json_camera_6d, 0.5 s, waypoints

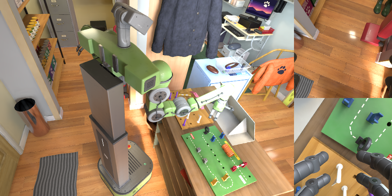R 477 127 1228, -6 71 70, -58 54 -61, 38, tips 18 -28 147, 18 27 146, -18 27 146, -18 -27 146. L -518 -408 1477, -32 31 89, 84 -35 43, 126, tips 18 74 147, 18 -74 147, -18 -74 147, -18 74 147. Base. Camera 1093, 6 -71 -70
{"right": {"position": [0.477, 0.127, 1.228], "rotation": [0.813, 0.442, -0.379, -0.579, 0.545, -0.607], "gripper": 0.038, "thumb": [0.018, -0.028, 0.147], "index": [0.018, 0.027, 0.146], "middle": [-0.018, 0.027, 0.146], "ring": [-0.018, -0.027, 0.146]}, "left": {"position": [-0.518, -0.408, 1.477], "rotation": [-0.442, -0.885, 0.149, 0.836, -0.346, 0.425], "gripper": 0.126, "thumb": [0.018, 0.074, 0.147], "index": [0.018, -0.074, 0.147], "middle": [-0.018, -0.074, 0.147], "ring": [-0.018, 0.074, 0.147]}, "base": [0.000, 0.000, 0.000]}

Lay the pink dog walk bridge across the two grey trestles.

{"right": {"position": [0.478, 0.128, 1.227], "rotation": [0.813, 0.442, -0.378, -0.579, 0.545, -0.607], "gripper": 0.038, "thumb": [0.018, -0.027, 0.147], "index": [0.018, 0.027, 0.146], "middle": [-0.018, 0.027, 0.146], "ring": [-0.018, -0.027, 0.146]}, "left": {"position": [-0.517, -0.408, 1.476], "rotation": [-0.442, -0.885, 0.149, 0.836, -0.346, 0.425], "gripper": 0.126, "thumb": [0.018, 0.074, 0.147], "index": [0.018, -0.074, 0.147], "middle": [-0.018, -0.074, 0.147], "ring": [-0.018, 0.074, 0.147]}, "base": [-0.023, 0.004, 0.275]}
